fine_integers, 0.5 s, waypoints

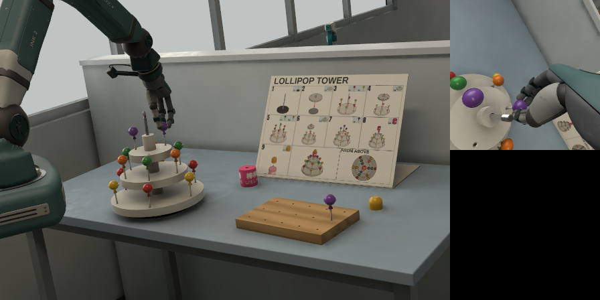R 475 385 217, -7 -20 -98, 63 75 -20, 17, tips 14 29 125, 22 61 125, 4 62 125. Base. Camera 30 -1349 598, 32 91 -26, 92 -36 -13
47499,38539,21682,-10615,-29358,3415,1736,1437,2914,12468,2159,6061,12546,394,6240,12517,0,0,0

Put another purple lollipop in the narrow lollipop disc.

47611,37920,21617,-10795,-29368,3342,237,1549,3642,12281,2108,5496,12367,410,6023,12394,-13,5,0
